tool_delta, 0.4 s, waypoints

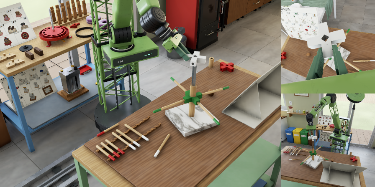R 194 781 1361, 67 70 -23, -32 -1 -95, 23. Base. Camera 1972, -2 58 81, 100 4 0

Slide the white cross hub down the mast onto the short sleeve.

R444500556500501501477 B500500500
